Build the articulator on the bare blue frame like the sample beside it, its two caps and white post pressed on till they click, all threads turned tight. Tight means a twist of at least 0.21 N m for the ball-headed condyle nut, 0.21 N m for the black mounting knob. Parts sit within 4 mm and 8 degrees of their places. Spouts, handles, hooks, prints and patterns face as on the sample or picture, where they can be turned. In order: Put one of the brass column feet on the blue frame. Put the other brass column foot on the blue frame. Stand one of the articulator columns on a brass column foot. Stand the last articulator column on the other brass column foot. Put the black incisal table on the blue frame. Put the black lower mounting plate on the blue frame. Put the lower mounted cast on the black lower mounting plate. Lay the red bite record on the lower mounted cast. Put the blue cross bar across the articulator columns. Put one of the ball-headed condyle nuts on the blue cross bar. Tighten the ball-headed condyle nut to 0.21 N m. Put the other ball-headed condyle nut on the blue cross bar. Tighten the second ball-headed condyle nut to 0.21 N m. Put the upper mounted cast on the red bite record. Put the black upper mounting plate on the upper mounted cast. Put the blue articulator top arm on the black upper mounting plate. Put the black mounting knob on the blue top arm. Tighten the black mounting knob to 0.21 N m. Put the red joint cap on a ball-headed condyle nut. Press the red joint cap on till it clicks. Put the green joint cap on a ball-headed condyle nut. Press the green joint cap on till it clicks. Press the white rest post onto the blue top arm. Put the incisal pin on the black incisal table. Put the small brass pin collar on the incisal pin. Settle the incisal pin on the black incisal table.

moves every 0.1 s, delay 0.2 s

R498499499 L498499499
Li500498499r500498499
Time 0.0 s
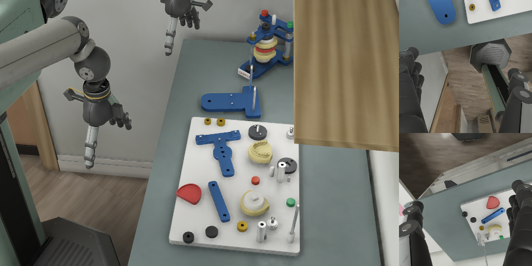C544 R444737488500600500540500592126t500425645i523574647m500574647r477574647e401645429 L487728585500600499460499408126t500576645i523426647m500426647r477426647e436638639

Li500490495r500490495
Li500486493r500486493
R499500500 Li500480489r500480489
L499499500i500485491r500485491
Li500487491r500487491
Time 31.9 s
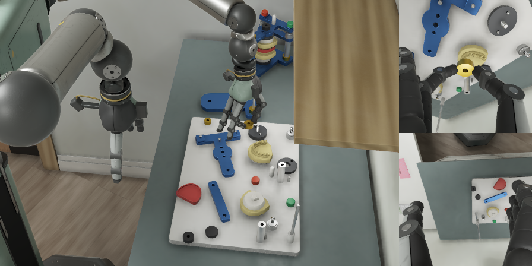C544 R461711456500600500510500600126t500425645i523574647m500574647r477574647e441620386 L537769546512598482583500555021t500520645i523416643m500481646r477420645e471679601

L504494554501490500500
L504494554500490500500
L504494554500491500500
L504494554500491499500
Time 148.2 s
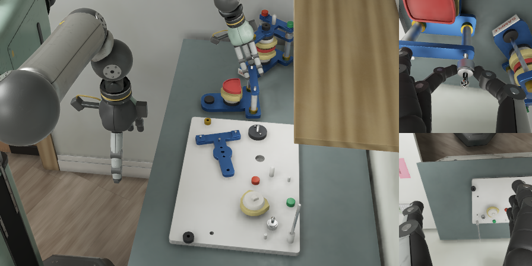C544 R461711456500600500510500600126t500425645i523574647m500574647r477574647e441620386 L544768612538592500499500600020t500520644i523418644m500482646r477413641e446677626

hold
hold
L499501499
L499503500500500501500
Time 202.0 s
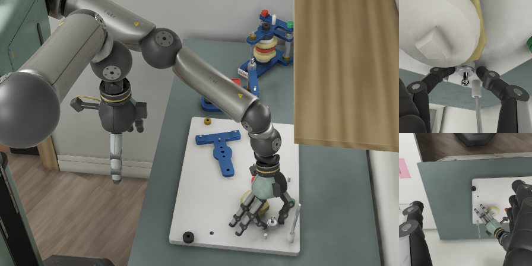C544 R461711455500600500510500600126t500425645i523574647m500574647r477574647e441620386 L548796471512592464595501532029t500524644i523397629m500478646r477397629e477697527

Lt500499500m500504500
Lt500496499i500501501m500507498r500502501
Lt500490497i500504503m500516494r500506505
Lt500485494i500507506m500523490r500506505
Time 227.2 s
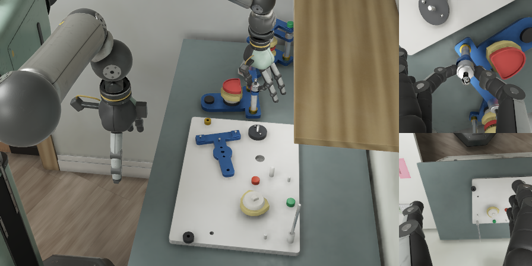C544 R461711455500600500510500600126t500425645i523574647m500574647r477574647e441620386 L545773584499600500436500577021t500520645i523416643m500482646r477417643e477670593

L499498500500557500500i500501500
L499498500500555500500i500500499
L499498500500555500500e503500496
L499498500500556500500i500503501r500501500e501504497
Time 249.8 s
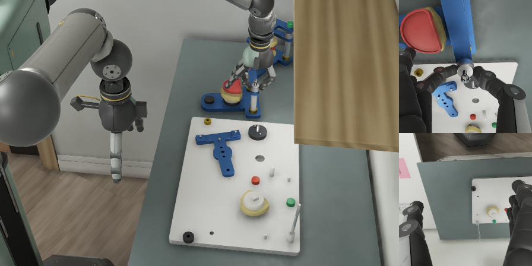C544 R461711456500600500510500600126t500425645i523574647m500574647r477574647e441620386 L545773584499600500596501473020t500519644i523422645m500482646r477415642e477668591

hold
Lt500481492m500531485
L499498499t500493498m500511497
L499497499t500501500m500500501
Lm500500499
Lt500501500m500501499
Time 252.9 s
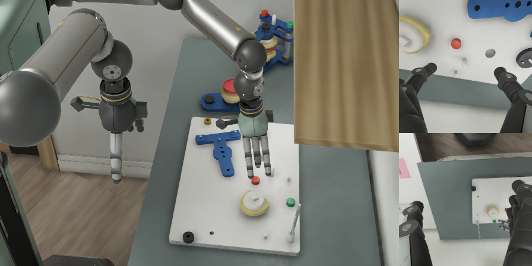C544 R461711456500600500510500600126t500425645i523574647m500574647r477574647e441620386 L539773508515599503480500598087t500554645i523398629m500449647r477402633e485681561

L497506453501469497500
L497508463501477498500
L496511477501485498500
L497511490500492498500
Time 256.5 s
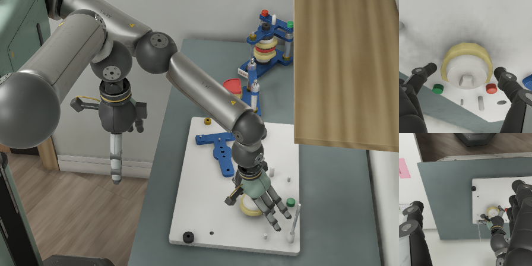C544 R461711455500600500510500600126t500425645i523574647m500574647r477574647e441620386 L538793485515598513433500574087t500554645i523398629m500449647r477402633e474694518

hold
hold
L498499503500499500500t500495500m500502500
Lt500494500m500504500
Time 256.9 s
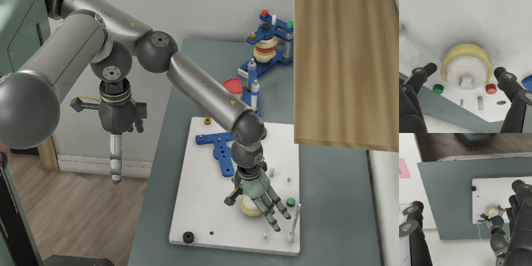C544 R461711455500600500510500600126t500425645i523574647m500574647r477574647e441620386 L537793485515598513433500574087t500554645i523398629m500449647r477402633e475693519

hold
Lm500504500
L497498502m500504500
Lm500504500
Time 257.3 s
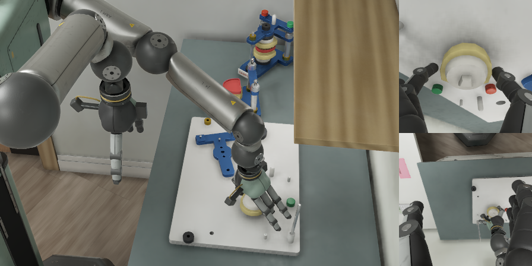C544 R461711455500600500510500600126t500425645i523574647m500574647r477574647e441620386 L537794485515598514432500573079t500549645i523398629m500452647r477402633e474694519

Lt500498500m500504500
Lt500497500m500504500
Lt500497500m500504500
Lt500501500m500501500
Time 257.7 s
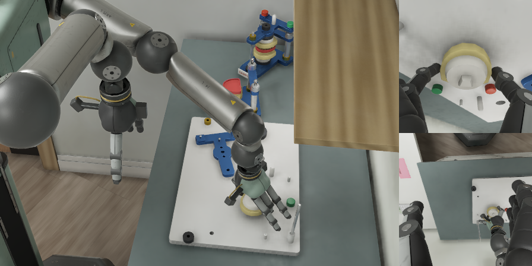C544 R461711455500600500510500600126t500425645i523574647m500574647r477574647e441620386 L537793485515598514432500573073t500547645i523398629m500456647r477402633e474693519

Lt500492499i500502502m500513498r500497497
Lt500483498i500504504m500526495r500499500
Lt500477497i500506505m500534492r500503502
L497497502i500506505r500505504
L497491504500501500500t500475496i500506505m500535491r500506505
L497485508i500507505r500507505
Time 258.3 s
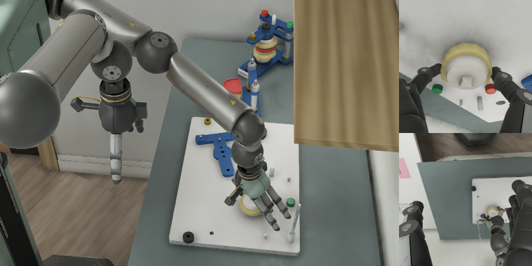C544 R461711455500600500510500600126t500425645i523574647m500574647r477574647e441620386 L537793485515598514432500573069t500546645i523403634m500459646r477405635e475693519

L496484519500502500500i500507505r500505503
L495485533500505500500i500506504r500503502
L495487545499507500500i500507504r500504502
L494489551499508500500e510489562
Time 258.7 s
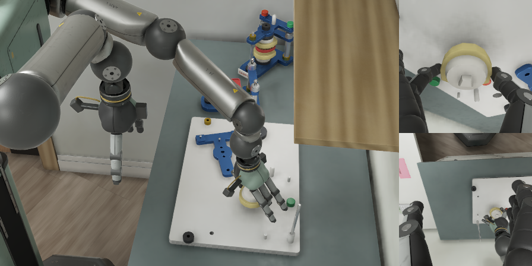C544 R461711455500600501510499600126t500425645i523574647m500574647r477574647e441620386 L536787493516598513435500576069t500545645i523410639m500459646r477411640e481690536

L493490554500509501500
L492489554500510501500i500505502r500504502
L492490553500510501500
L494490553500511500500i500505502r500504502
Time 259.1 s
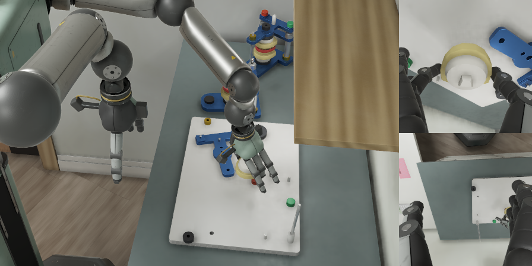C544 R461711455500600500510500600126t500425645i523574647m500574647r477574647e441620386 L535783516518598510446501584069t500545645i523416643m500459646r477415642e483685564

L494490554500511500500
L494490554500511501500i500503501r500503501e484487548
L494490554500511501500e483486543
L494489553500511500500r500503501
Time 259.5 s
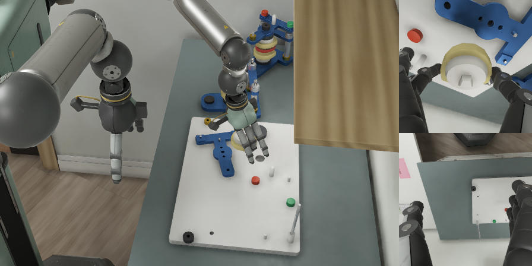C544 R461711455500600500510500600126t500425645i523574647m500574647r477574647e441620386 L533779539519598507461501592069t500545645i523421644m500459646r477419644e478680588

L494489553500511500500
L494490553500511500500
L494490553500511500500
L494490552500510500500
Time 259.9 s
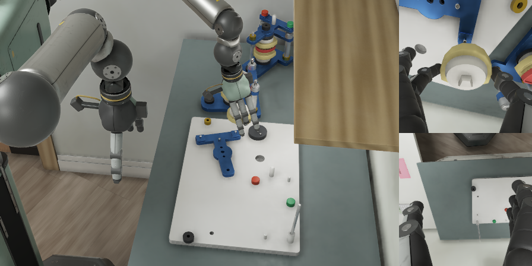C544 R461711456500600500510500600126t500425645i523574647m500574647r477574647e441620386 L531775563521598504477501597069t500545645i523423645m500459646r477422645e467676607

L494490552500509500500e475490526
L494490551501509500500
L495491545500507500500
L494496537500505501500
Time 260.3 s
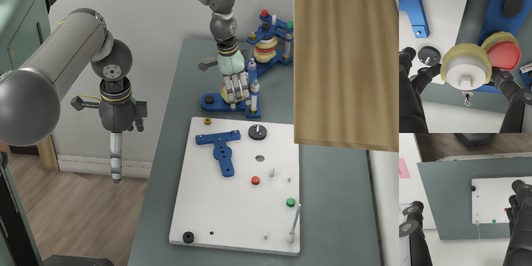C544 R461711456500600500510500600126t500425645i523574647m500574647r477574647e441620386 L530771586521598501492500600069t500545645i523423645m500459646r477422645e455672620

L497502524501504500500
L498507513
L498506504
L499501500500500500500
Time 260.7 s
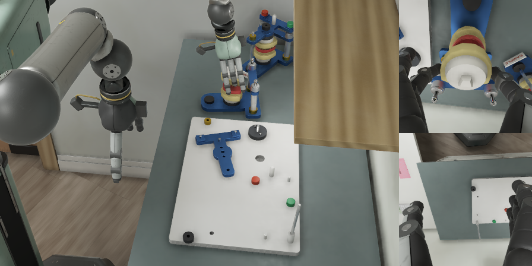C544 R461711456500600500510500600126t500425645i523574647m500574647r477574647e441620386 L528773598521598500498500600069t500545645i523423645m500459646r477422645e450672624

hold
hold
hold
hold
hold
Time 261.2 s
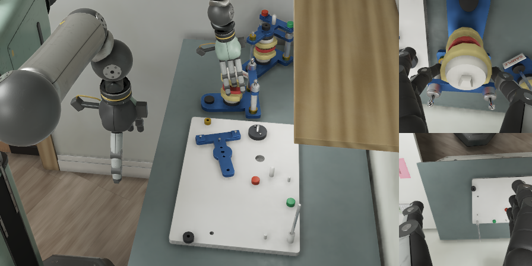C544 R461711456500600500510500600126t500425645i523574647m500574647r477574647e441620386 L528773598521598500498500600069t500545645i523423645m500459646r477422645e450672624

L500498497
L500498496
hold
hold
hold
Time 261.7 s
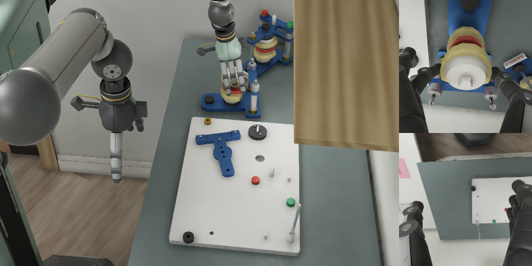C544 R461711456500600500510500600126t500425645i523574647m500574647r477574647e441620386 L529773598521598500498500600069t500545645i523423645m500459646r477422645e451672623

L499500499499501500500
L499502499498501501500
L499501499
hold
hold
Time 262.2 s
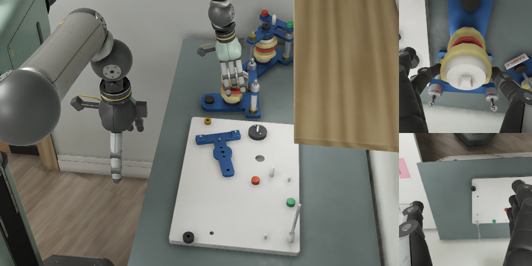C544 R461711456500600500510500600126t500425645i523574647m500574647r477574647e441620386 L529774598520598498499502600069t500545645i523423645m500459646r477422645e451673623

L499498499
hold
L499500499
L498502499
L498503499
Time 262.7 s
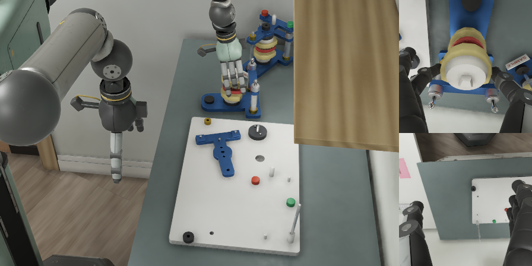C544 R461711456500600500510500600126t500425645i523574647m500574647r477574647e441620386 L529775598520598498499502600069t500545645i523423645m500459646r477422645e451673623

L498503500
L498503500
L499502499
hold
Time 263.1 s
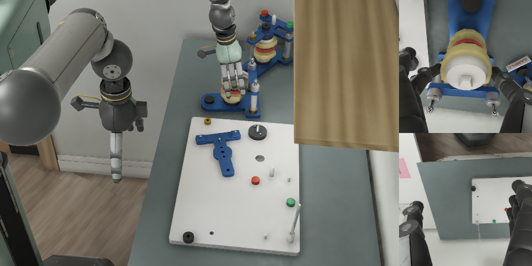C544 R461711456500600500510500600126t500425645i523574647m500574647r477574647e441620386 L529777598520598498499502600069t500545645i523423645m500459646r477422645e451674623

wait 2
Lt500488499m500518497
Lt500501500m500501500
Lm500499500
hold
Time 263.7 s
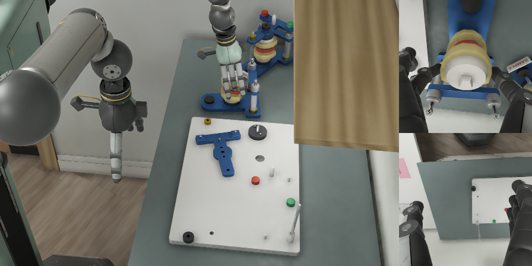C544 R461711456500600500510500600126t500425645i523574647m500574647r477574647e441620386 L529777598520598498499502600071t500546645i523423645m500458646r477422645e452674623

Lt500501500
Lt500501500i500498499m500499500r500498499
Lt500506501i500495498m500495500r500495498
Lt500513501i500486493m500488500r500487493
Lt500512500i500483491r500486492
Li500487491m500493500r500487491
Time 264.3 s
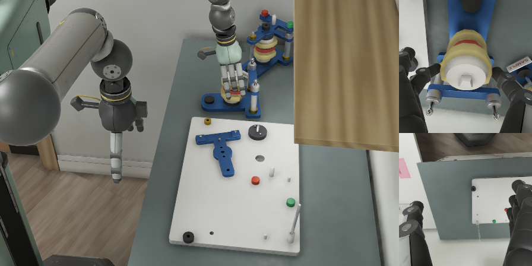C544 R461711456500600500510500600126t500425645i523574647m500574647r477574647e441620386 L529777598520598498499502600079t500550645i523419643m500454646r477419644e452674623

L498497499t500503499i500489492m500498500r500488492
L498492499t500500499i500496496r500491493
L499484498t500498500i500492493r500494495
L501475493501498500500t500498500i500495496r500498498
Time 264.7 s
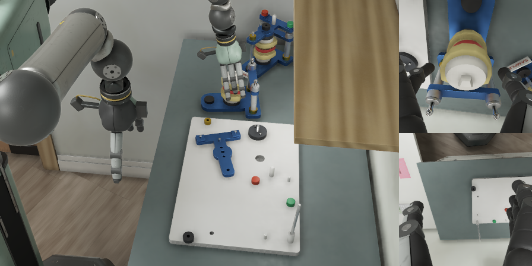C544 R461711456500600500510500600126t500425645i523574647m500574647r477574647e441620386 L529776598520598498499502600097t500560645i523403634m500445647r477401633e451674623

L505470486501496500500t500497500r500498498
L511471473500494500500e515487488
L515475462500492500500
L519482454501490500500i500499499
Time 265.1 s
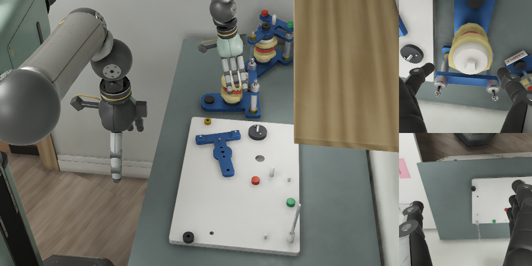C544 R461711456500600500510500600126t500425645i523574647m500574647r477574647e441620386 L531766594520598500495502600095t500558645i523398630m500445647r477402633e454669621

L519491453501489500500r500497498
L520501452501489499500
L518511454501489499500i500498498r500496496
L515525461501491499500r500496497
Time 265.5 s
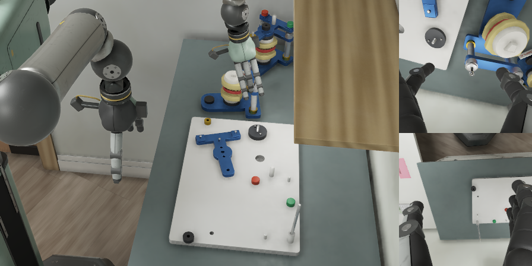C544 R461711455500600500510500600126t500425645i523574647m500574647r477574647e441620386 L539760574520598503480501598094t500557645i523399631m500445647r477401633e467669608

L511536471501493499500
L505539483500495500500e513520474
L502534492500496499500e508516482
L500527497500498499500
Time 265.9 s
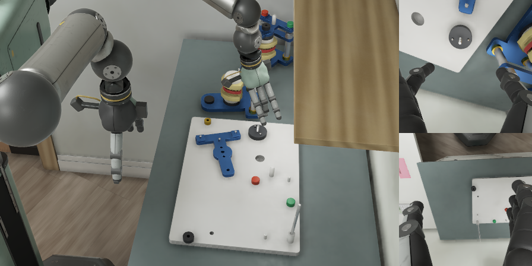C544 R461711455500600500510500600126t500425645i523574647m500574647r477574647e441620386 L545773559520598507467500595094t500557645i523399631m500445647r477398629e475676594

L499519499
L498509500
hold
hold
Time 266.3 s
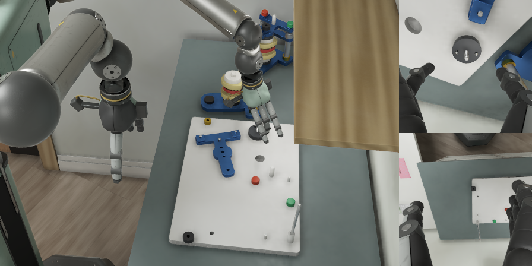C544 R461711456500600500510500600126t500425645i523574647m500574647r477574647e441620386 L546784557520598507465500594094t500557645i523399631m500445647r477398629e476681591

L499499500
Lt500498500i500498498m500502500
L499499500500499500500t500495500m500505500
L498500500t500491500m500509500
L498504500t500489500i500498498m500505500
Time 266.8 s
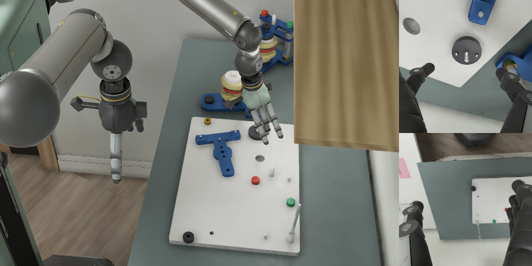C544 R461711455500600500510500600126t500425645i523574647m500574647r477574647e441620386 L546784558520598507464500593091t500555645i523399631m500447647r477398629e476681591

L499509500t500492500m500505500
L499514500t500501500m500501500
L499517500t500500501i500499499m500511500r500502501
L499517500t500504500i500497498m500502500r500499500
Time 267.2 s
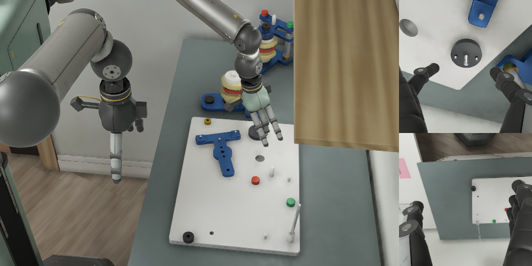C544 R461711455500600500510500600126t500425645i523574647m500574647r477574647e441620386 L546788558520598507464500593076t500547645i523400632m500453647r477398629e477683590

L499515500t500499500m500502500
L499511500m500501500
L498508500t500490499i500502501m500515498r500503503
Lt500499500i500499499m500499500r500499500
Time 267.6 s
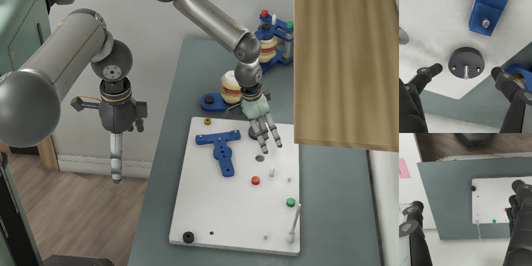C544 R461711455500600500510500600126t500425645i523574647m500574647r477574647e441620386 L546795558520598507464500593073t500548645i523398630m500457647r477398629e477688587

Lt500499500m500497500
L499499500t500501500m500492501r500499499
hold
hold
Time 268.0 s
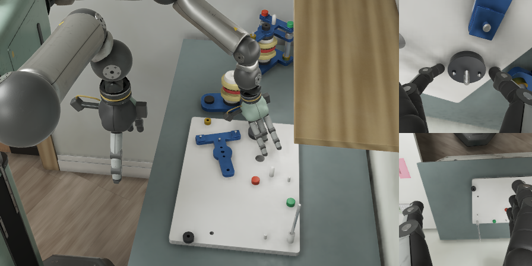C544 R461711455500600500510500600126t500425645i523574647m500574647r477574647e441620386 L546796558520598507464500593069t500545645i523398629m500459646r477398630e477688587

Lr500498498
Lt500497500m500504500r500498498
L498499500t500495500m500505500
hold
Lt500495500m500505500
Lt500495500m500505500
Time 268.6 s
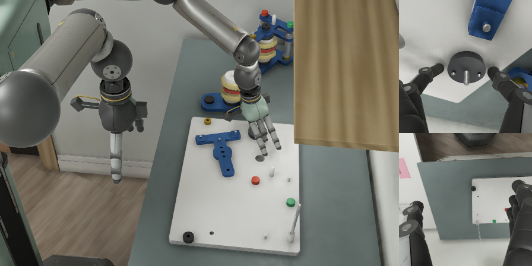C544 R461711455500600500510500600126t500425645i523574647m500574647r477574647e441620386 L546796558520598507464500593063t500542645i523398629m500461647r477400631e476688587

Lt500495500m500505500
Lt500495500m500505500
Lt500499500m500502500
Lt500494499i500502502m500511498r500499499
Lt500487498i500506505m500521495r500502502
